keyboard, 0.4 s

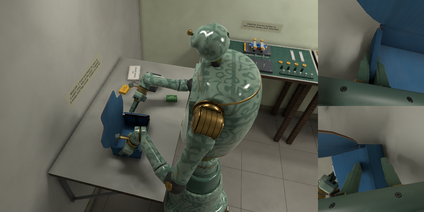R -157 1062 1012, -45 66 -60, 12 71 70, 40. L -198 1104 743, -54 84 9, 17 0 99, 8. Base. Camera 1145, 0 71 70, 100 -1 0

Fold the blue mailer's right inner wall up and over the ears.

R> a4 r6 s27 i5 l1 z5 L> x8
